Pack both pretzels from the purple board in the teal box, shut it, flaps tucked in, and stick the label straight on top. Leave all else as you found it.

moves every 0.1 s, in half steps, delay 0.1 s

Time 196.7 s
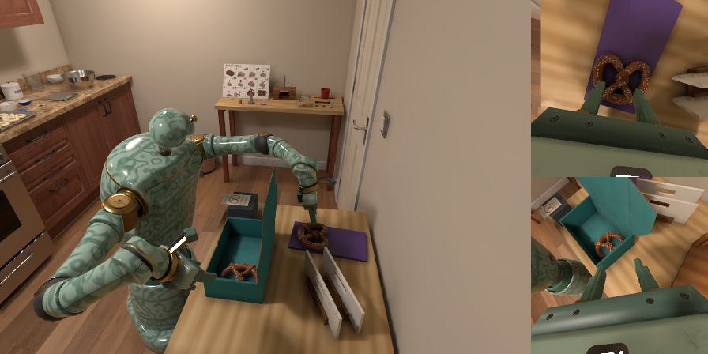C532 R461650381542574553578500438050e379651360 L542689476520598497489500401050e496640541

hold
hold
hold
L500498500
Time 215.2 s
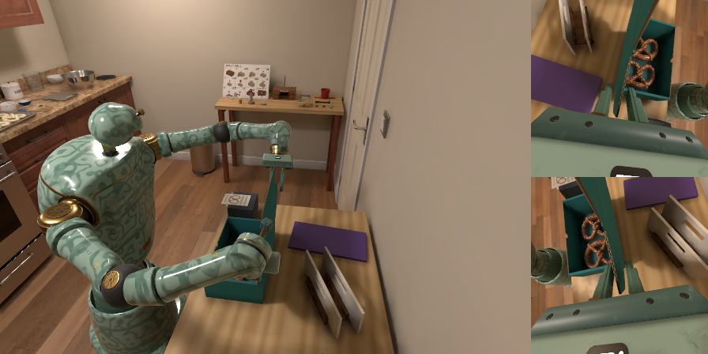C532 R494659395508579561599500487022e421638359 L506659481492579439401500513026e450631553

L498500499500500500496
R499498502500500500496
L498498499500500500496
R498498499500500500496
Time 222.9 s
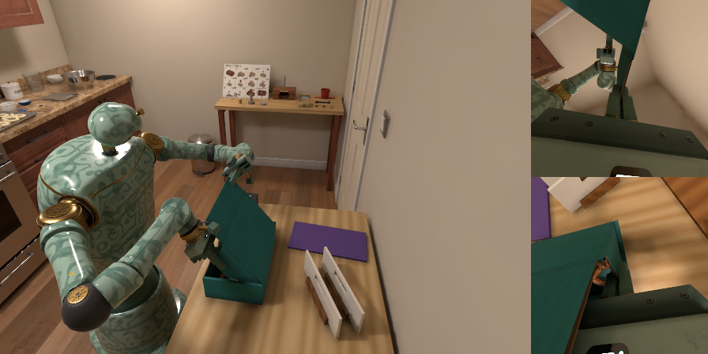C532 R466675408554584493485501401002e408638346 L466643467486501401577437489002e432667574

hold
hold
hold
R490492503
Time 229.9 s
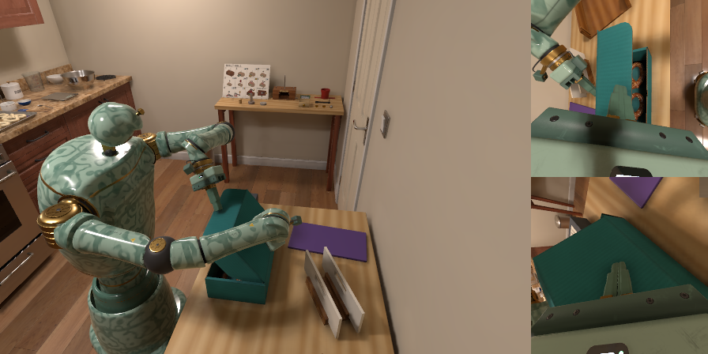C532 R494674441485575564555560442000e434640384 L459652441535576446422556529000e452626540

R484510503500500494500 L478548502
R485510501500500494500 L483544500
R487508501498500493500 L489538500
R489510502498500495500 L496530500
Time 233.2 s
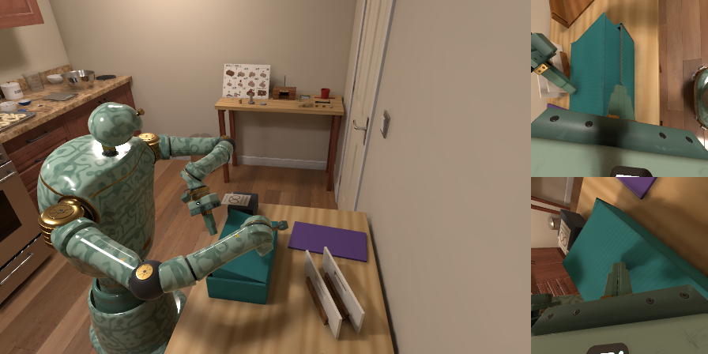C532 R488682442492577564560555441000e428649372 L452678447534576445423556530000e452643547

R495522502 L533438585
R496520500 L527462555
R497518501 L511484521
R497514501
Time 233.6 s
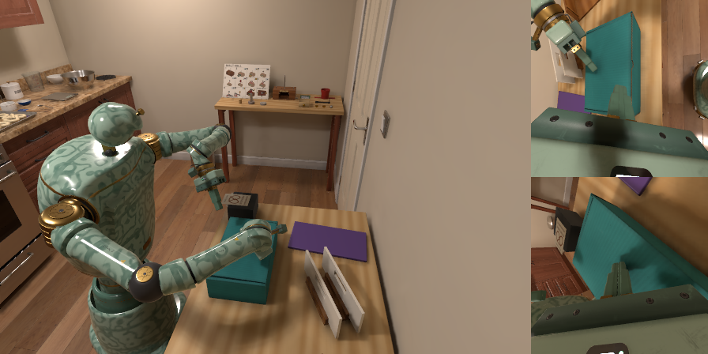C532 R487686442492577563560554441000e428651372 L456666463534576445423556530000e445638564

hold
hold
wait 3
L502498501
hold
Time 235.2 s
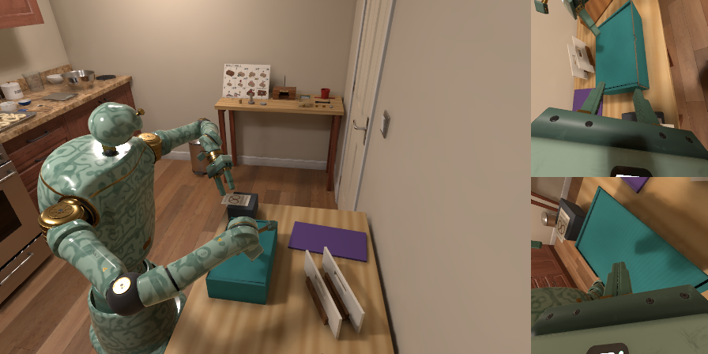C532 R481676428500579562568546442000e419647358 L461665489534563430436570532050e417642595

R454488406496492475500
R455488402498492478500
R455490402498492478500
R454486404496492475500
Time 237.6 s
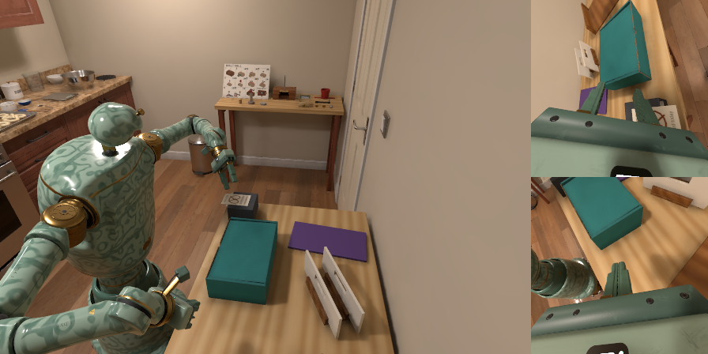C532 R455668371531574560588500453000e366640330 L462664498534558426441575531050e406641600

B493489549
L499498502 B491486559
B490485565
B490485567
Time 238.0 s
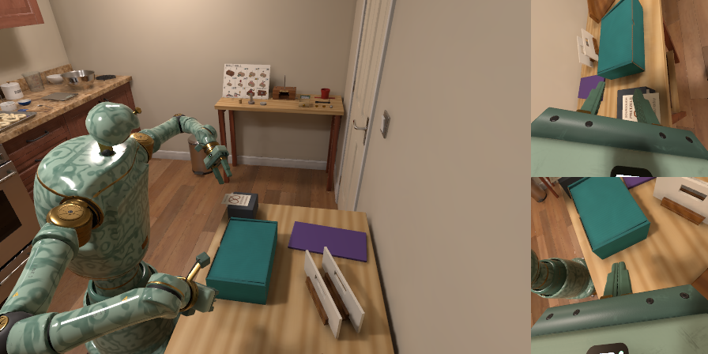C532 R464668383523574563594500465000e381640331 L454664510544558431437575523050e385641604

B490485563
B492488552
B494491538
B496495521
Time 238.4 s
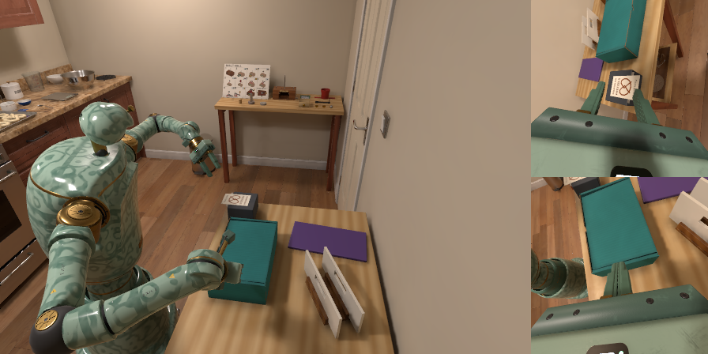C532 R473668402511574566599500484000e404640335 L440664524556558441434575510050e352641603

hold
hold
hold
hold
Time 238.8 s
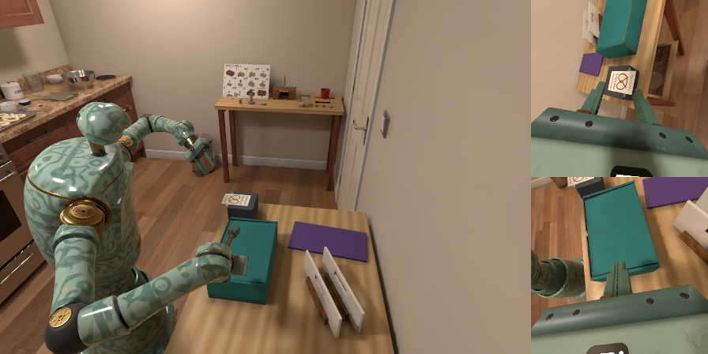C532 R474668404509574567599500486000e405640336 L438664526558558442434575509050e350641603

hold
L520526492
L540552485
L549564482
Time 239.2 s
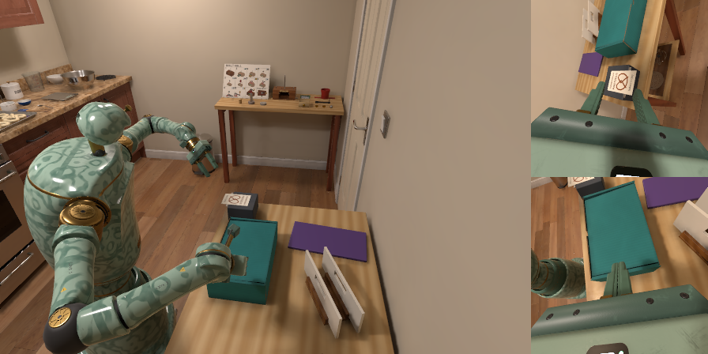C532 R474668404509574567599500486000e405640336 L440668525557558442434574509050e352642603

L546558485500500500500
L527536491
L510512497
L500500500
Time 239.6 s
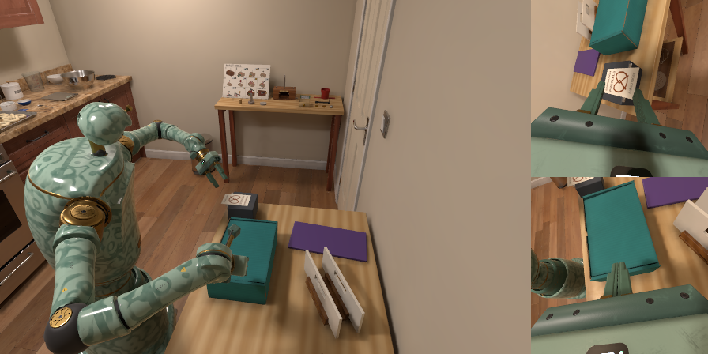C532 R474668404509574567599500486000e405640336 L448678522557558441434574509050e361648601

hold
hold
hold
L508522490
L515544482500502500500
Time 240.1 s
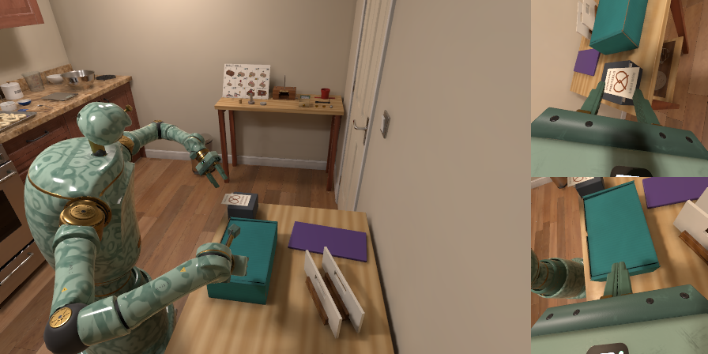C532 R474668404509574567599500486000e405640336 L448678522557558442434575509050e361648601

L521552478
L518546479
L518532479
L518524481
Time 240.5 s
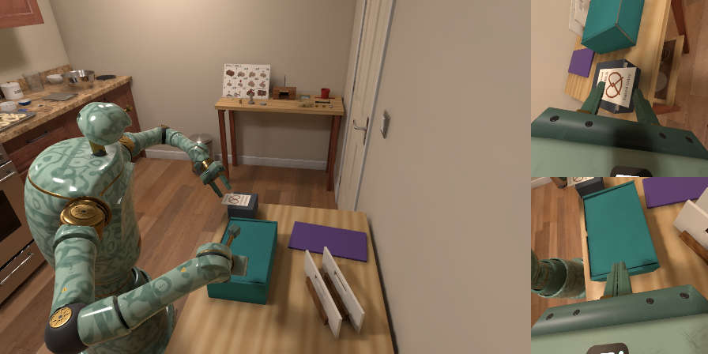C532 R474668404509574567599500486000e405640336 L453689517556558441434574510050e368655598

L512512490
hold
L498498499
L498498499502500501497
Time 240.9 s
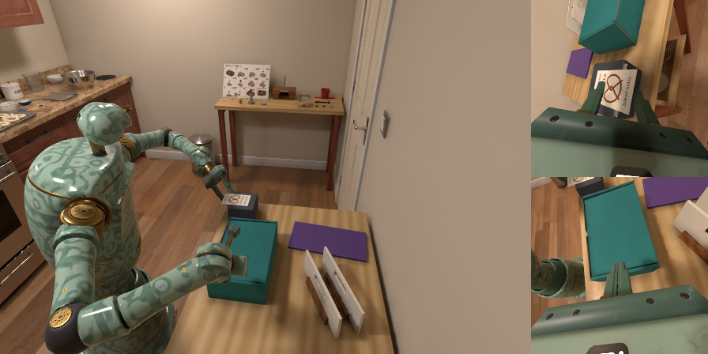C532 R474668404509574567599500486000e405640336 L455691515557558441434574510050e370657597

hold
L500500500500500500497
hold
L498498499500500500497
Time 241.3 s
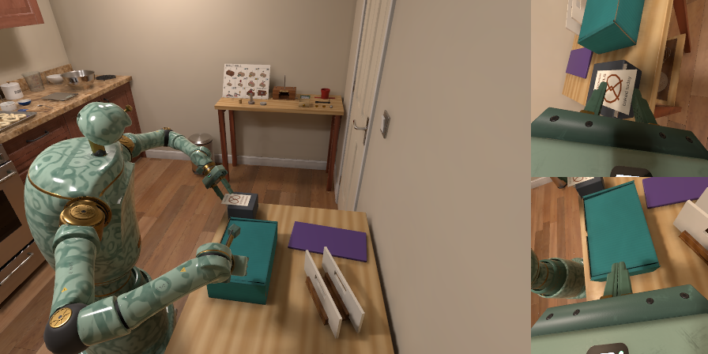C532 R474668404509574567599500486000e405640336 L455691515556558441434574510044e371657597

hold
L500500500500500500497
hold
L500500500500500500497
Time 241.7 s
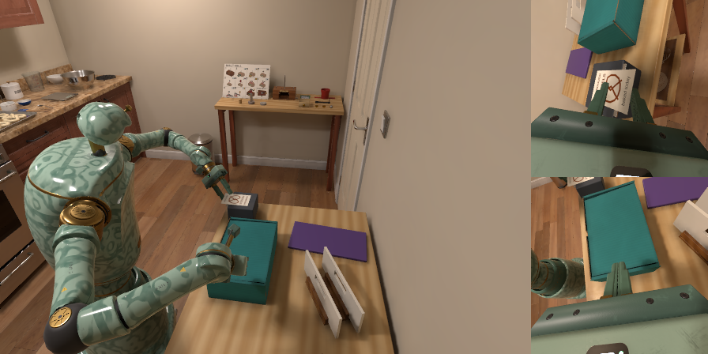C532 R474668404509574567599500486000e405640336 L454691515556558441434574510038e370657597

L500498500
L503498499500500500497
hold
L504500500499500497497
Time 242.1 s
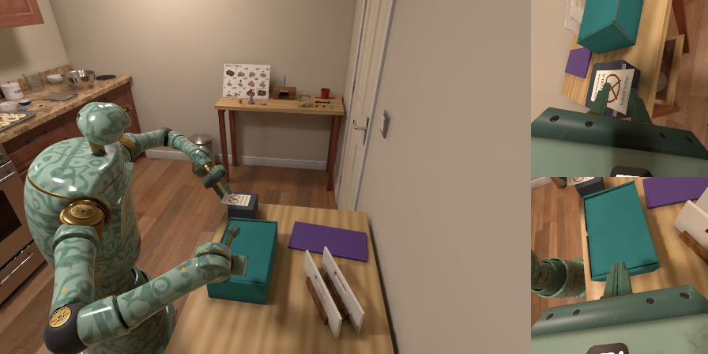C532 R474668404509574567599500486000e405640336 L454691515556559442433574510033e370656597

hold
L504500500501500498497
hold
L504500500500500500497
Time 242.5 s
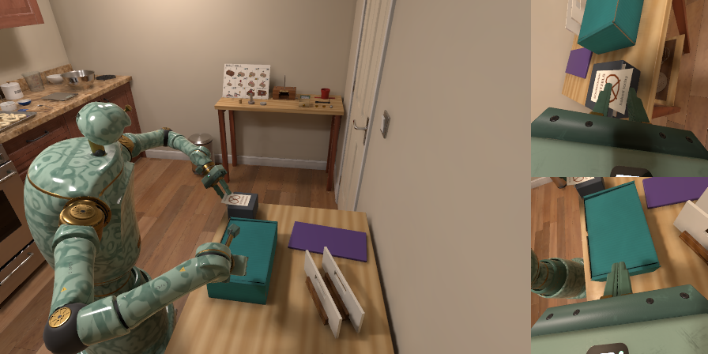C532 R474668404509574567599500486000e405640336 L454691515556558441433574510028e370656597

hold
L505500498501500498497
hold
L507500498499500497497
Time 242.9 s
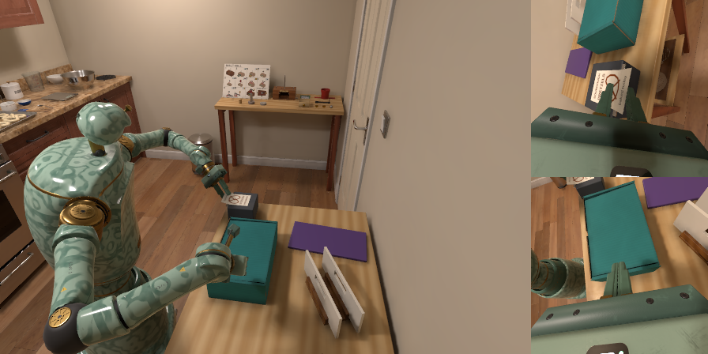C532 R474668404509574567599500486000e405640336 L454691515556559442433574510023e370656597

hold
L500500500500500500497
hold
L497498501500500500497
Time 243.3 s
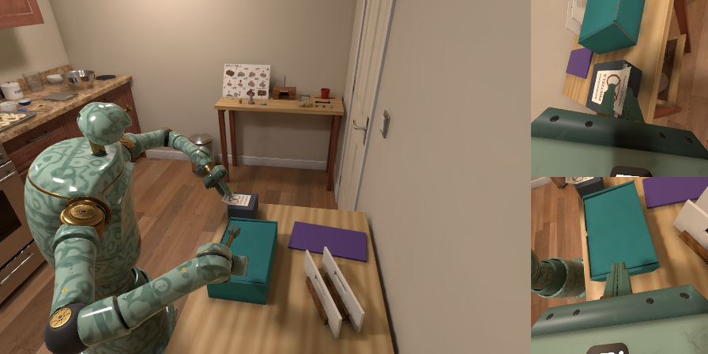C532 R474668404509574567599500486000e405640336 L455691515556558441434574510017e371657597

hold
L498500499500500500497
hold
L498500499500500500497
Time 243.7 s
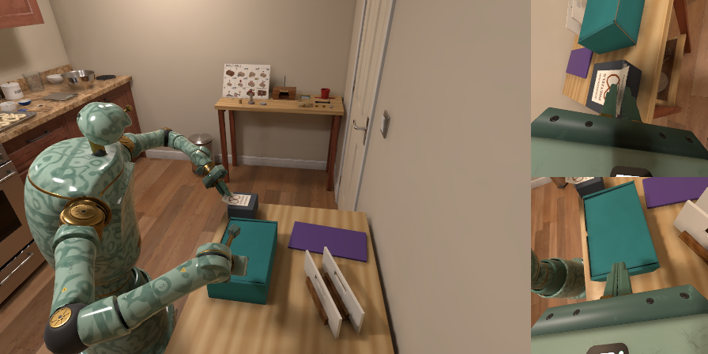C532 R474668404509574567599500486000e405640336 L455691515557558441434574510011e370657597

L500498500
L500498500500500500497
hold
hold
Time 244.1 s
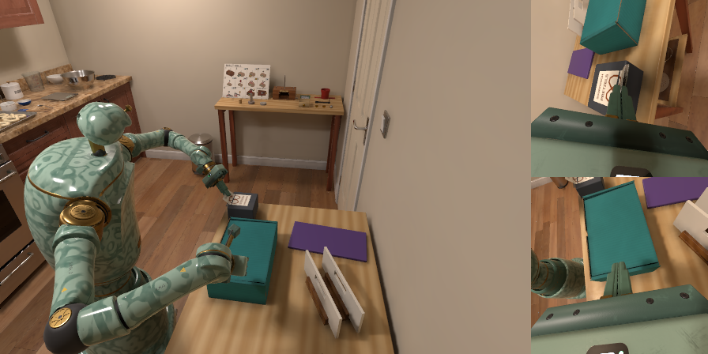C532 R474668404509574567599500486000e405640336 L455690515557557441435575510000e371657597

hold
L496484500
L496458500
L496428499
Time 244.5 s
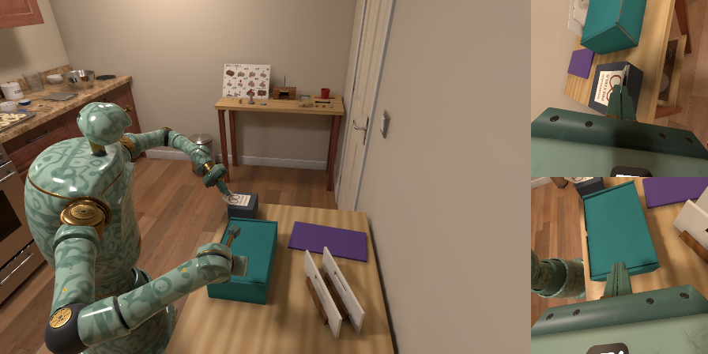C532 R474668404509574567599500486000e405640336 L455688515557558441434574509000e371656597

L498412499e511458504
L500400500
L501396492
L506414466
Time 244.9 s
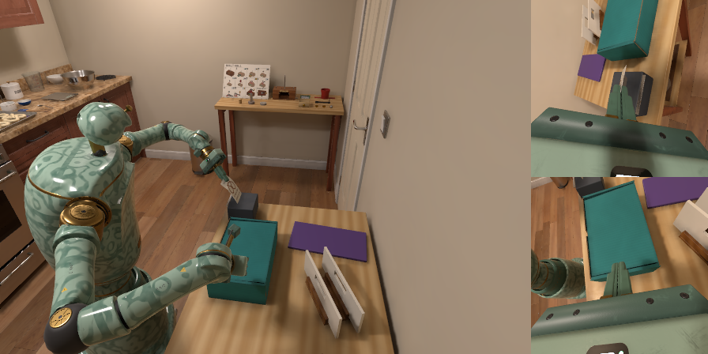C532 R474668404509574567599500486000e405640336 L455669515557558442434574510000e372648598

L517436438
L526466414
L528490402
L527500397
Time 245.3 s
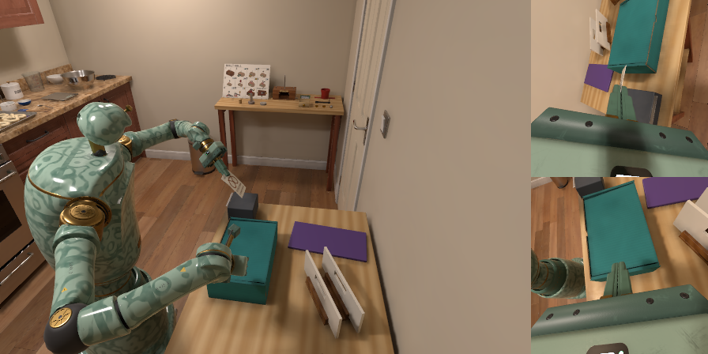C532 R474668404509574567599500486000e405640336 L459658501556559442433574510000e386644592

L528502395498500499500
L530502396
L529504398
L527504397
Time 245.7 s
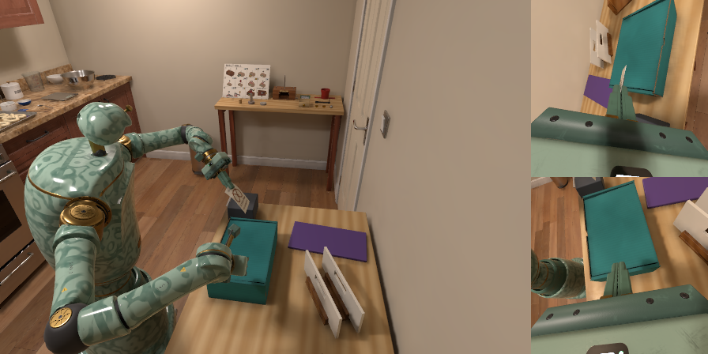C532 R474668404509574566599500486000e405640336 L465658479556559441433574510000e404644578

L527502397
L527502397500498500500
L527504397
L528504395
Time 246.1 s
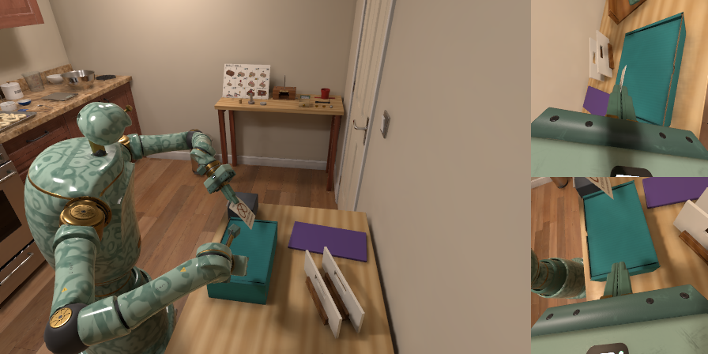C532 R474668404509574566599500486000e405640336 L472659457556559442433574510000e417643559

L527504403
L518502440
L505500481
hold
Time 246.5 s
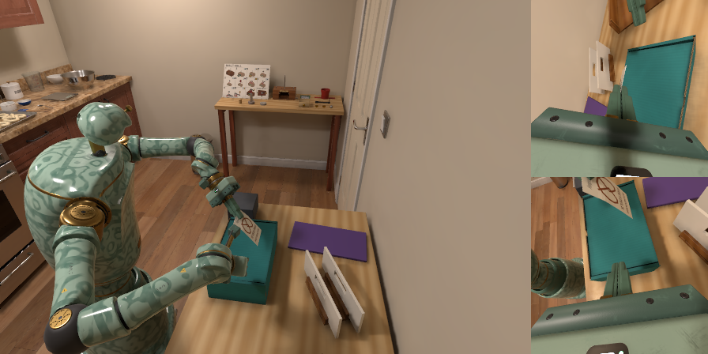C532 R474668404509574567599500486000e405640336 L476660441556559442433574510000e423642541

L499500502
L500504500498500499500
L500520500
L497536501
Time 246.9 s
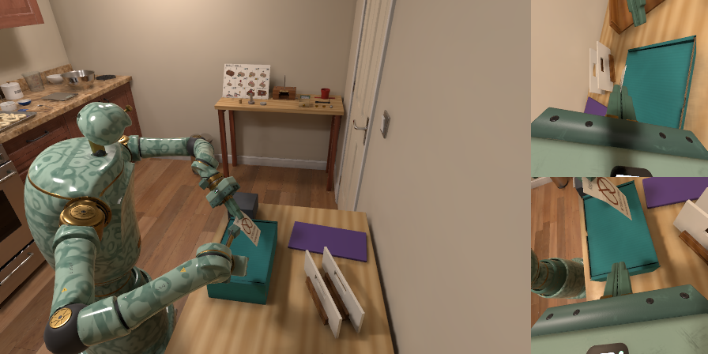C532 R474668404509574567599500486000e405640336 L476660441557558442433574509000e423642541

L497540501500502500500
L496536500
L491532501
L487532501
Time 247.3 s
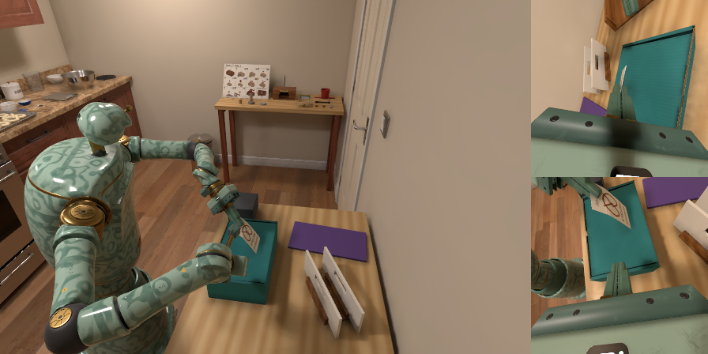C532 R474668404509574567599500486000e405640336 L476668441556558441433574510000e422647542

L484532503
L480534503
L480534503
L480536503
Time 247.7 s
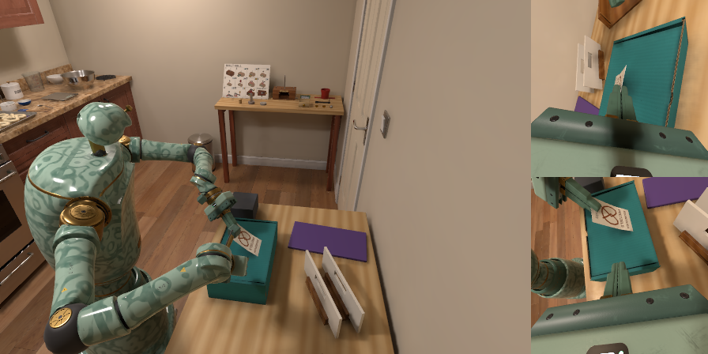C532 R474668404509574567599500486000e405640336 L472676442556558441434574510000e421652543

L484536503
L487534501
L493522502
L497508501500500500514
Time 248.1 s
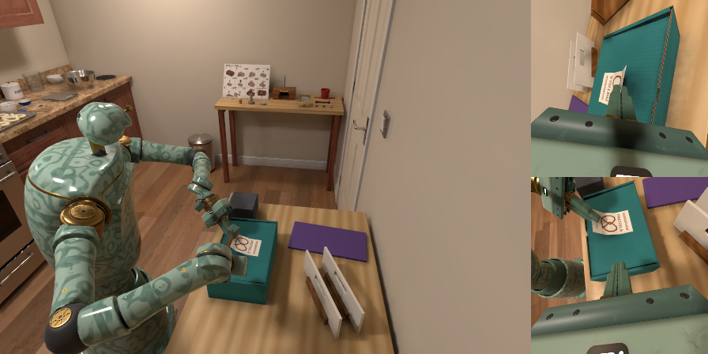C532 R474668404509574567599500486000e405640336 L469683442556558441433574510000e420657544

L498498499
L498494499
hold
L499496502
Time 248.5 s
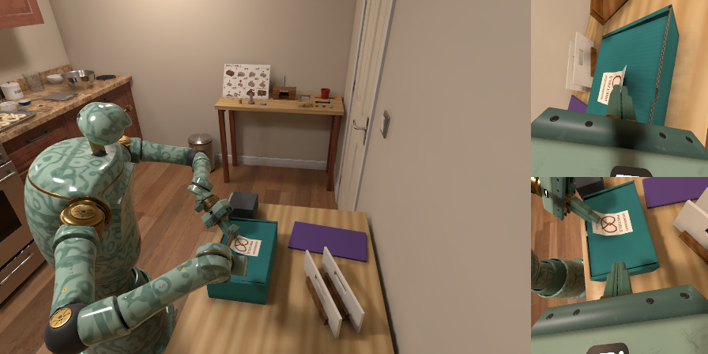C532 R474668404509574567599500486000e405640336 L469683442556558441434574510003e420658544

hold
hold
hold
hold
L471492502502500501500
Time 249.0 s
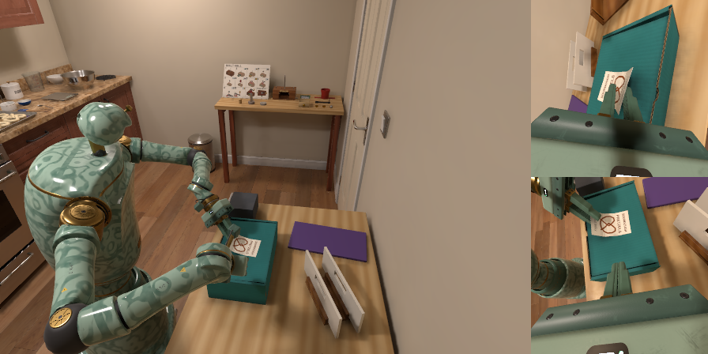C532 R474668404509574567599500486000e405640336 L469683442556558441433574510015e420657545

R502500507 L442488506505502504500
R516510538 L423494508512510513500
R536522571 L423508508518516521500
R546532589 L445536505520516522500
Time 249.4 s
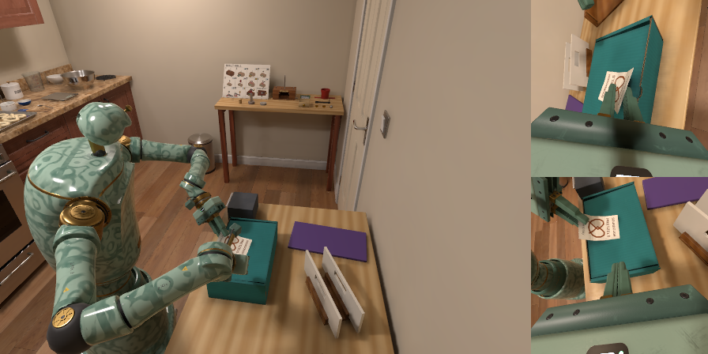C532 R476669407509574567599500486000e408641337 L459681443552563442431571514015e420654547

R545530591 L471558504516512519486
R544528589 L492556499510508512500
R543530586 L507548498
R538540571 L506554500
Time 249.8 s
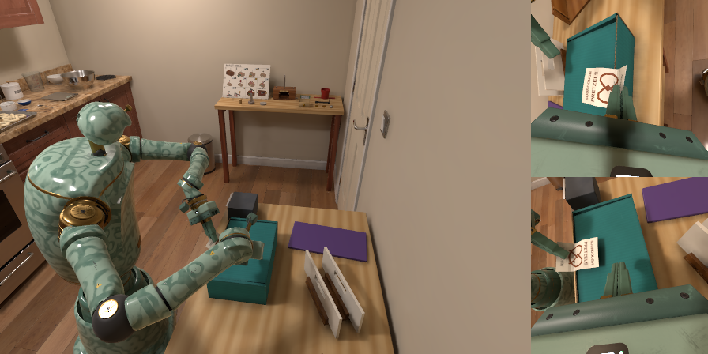C532 R485675426509574567599500487000e422647347 L452687444540572444426562527001e420652546

R533546550498502499500
R496490477500500500500 L506504500501500503500
hold
hold
